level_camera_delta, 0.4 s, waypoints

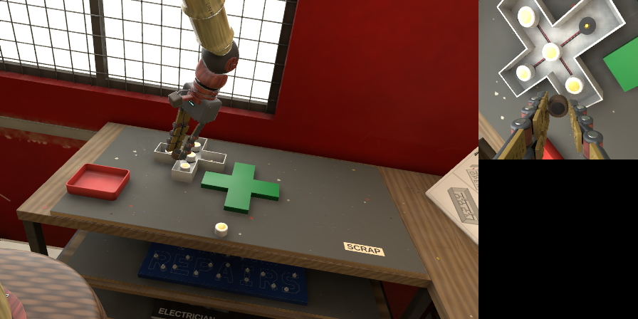R -99 452 763, -30 95 10, 72 29 -63, 26. Camera 546, 7 52 85, 99 -13 0

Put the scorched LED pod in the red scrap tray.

R437500455489542530475
